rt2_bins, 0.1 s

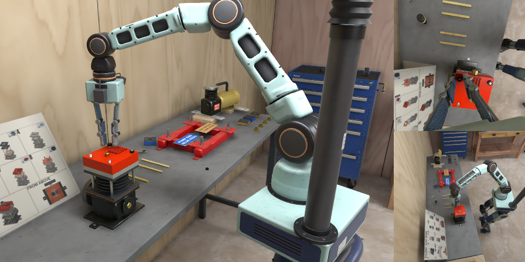R 552 210 223, 0 0 -100, -81 -58 0, 23. Base. Camera -294 757 605, 62 -70 -34, -74 -67 2

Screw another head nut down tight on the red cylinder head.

0 128 128 128 128 128 170 211 128 128 128
